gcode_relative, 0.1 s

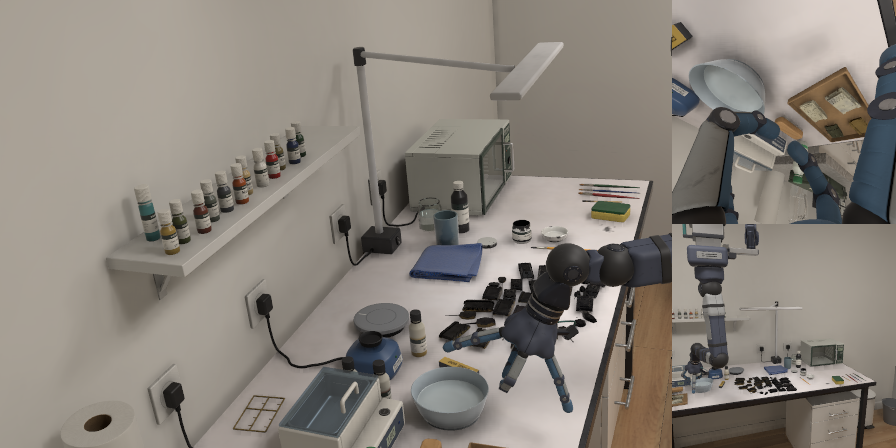R -123 297 880, -17 42 -89, -98 -13 13, 18, tips 0 -18 132, 115 0 129, 0 17 132, -115 0 129. Base. Camera -1275 -27 1731, 81 43 -40, 42 -90 -13

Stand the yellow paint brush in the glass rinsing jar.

G91 G1 X0.0 Y0.0 Z0.0 A0.0 B0.0 C0.0 S18.8
M100 (base) 22.0 -0.5 0.0
